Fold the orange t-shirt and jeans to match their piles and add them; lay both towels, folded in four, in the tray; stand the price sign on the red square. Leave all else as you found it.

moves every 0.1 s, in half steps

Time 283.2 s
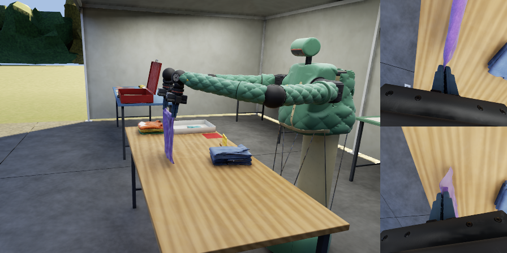C514 R461585681487599496594514531003e541546789 L478584626487599496594514530003e604543587

B510440500
B509444500
B509447500
B509450500
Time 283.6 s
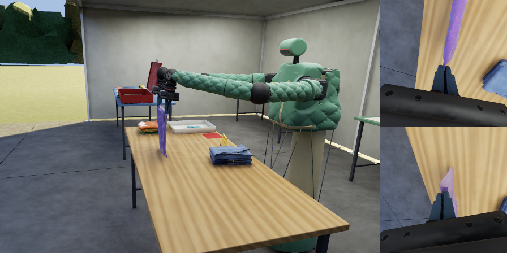C514 R448585707487599496594514531003e529546811 L465584652487599495594514531003e592543610

B508453500
B507458500
B506463500
B505468500
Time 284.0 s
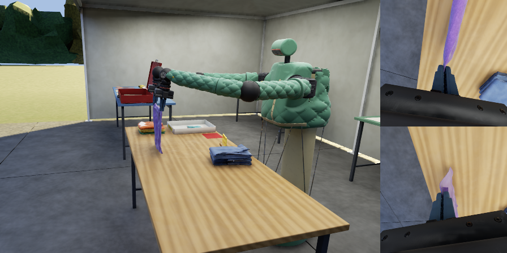C514 R439585724487599496594514531003e521546828 L456584669487599495594514531003e584543627

B505472500
B504478500
B503484501
B502490500
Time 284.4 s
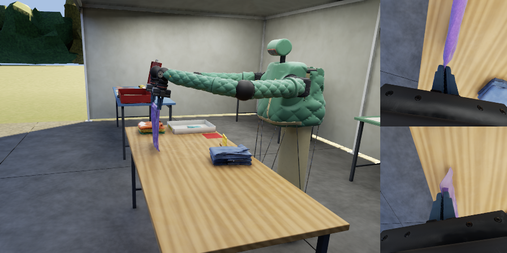C514 R434585732487599496594514531003e516546837 L452584678487599495594514531003e579543636

B500496500
hold
hold
hold
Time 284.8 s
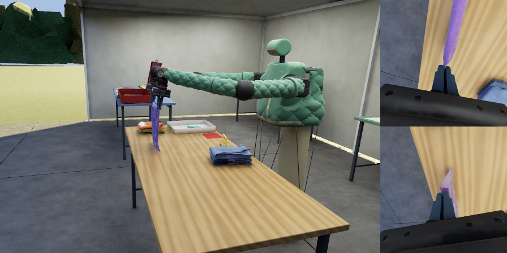C514 R434584733487599496594514531003e515546838 L452584678487599496594514531003e579543637

hold
R502498503 L503498501
hold
hold
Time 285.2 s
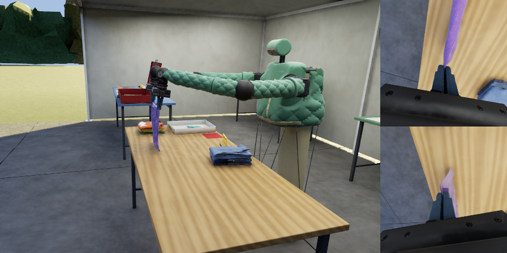C514 R434585733487599496594514531003e516546839 L452585678487599496594514531003e579543637

hold
L503496501
hold
hold
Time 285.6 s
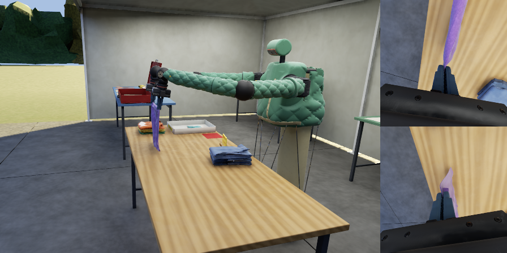C514 R434584733487599496594514531003e516546838 L452584678487599496594514531003e579543637

hold
hold
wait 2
R500506504 L500506504
R497518511 L496518509
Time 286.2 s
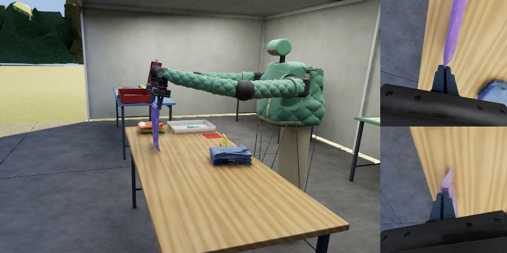C514 R434585733487599496594514531003e516546839 L452585679487599496594514531003e579544637

R494530515 L494530515
R494538517 L494538517
R495542516 L495542516
R498540513498502501500 L498540513
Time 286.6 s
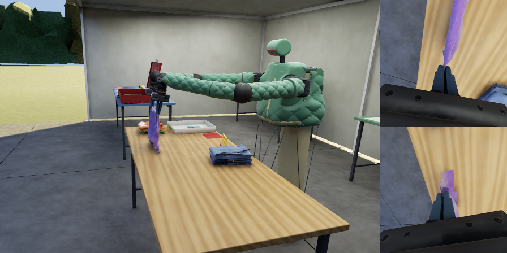C514 R432594737487599496594513531003e516550841 L450594682487599496594514531003e577548639

R504538507 L504540507499502503500
R512538505 L512540505e496524509
R521538504 L521536504498500505500e500522500
R527536508 L529534507498500505500
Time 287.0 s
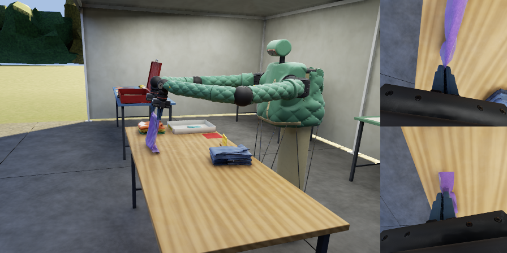C514 R434604738487599495594514530003e516556844 L452603683485599495594516530003e579552637

R533526509 L533528509498500505500
R538526511 L536526512499500507500
R539522512 L539520512498500508500
R542520513 L543520510498500508500
